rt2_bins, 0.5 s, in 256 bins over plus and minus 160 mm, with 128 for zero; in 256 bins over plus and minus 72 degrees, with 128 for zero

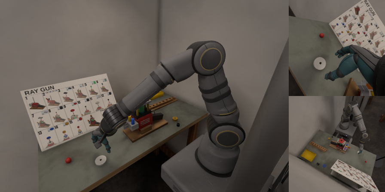R 363 343 73, 1 -2 -100, 96 28 0, 66, tips 13 0 105, 20 78 106, 5 79 105. Base. Camera -79 437 507, 73 -52 -45, -59 -80 -3

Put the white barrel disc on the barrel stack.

0 127 134 113 128 128 128 47 128 128 128 128 128 128 128 128 128 128 128 128
